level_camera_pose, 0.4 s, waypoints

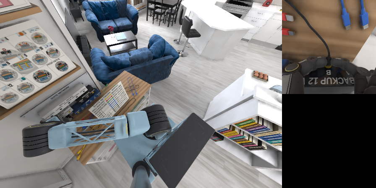R -788 1019 268, -32 94 13, -54 -6 -84, 8, tips 0 -17 158, 30 126 155, 0 14 159, -30 125 156. Base. Camera 1899, 0 84 54, 100 0 0
R303755317468594513446494416008t500500500i500500500m500500500r500500500 B500500500

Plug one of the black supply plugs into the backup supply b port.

R301755318468594513446494416000t500516490m500476484
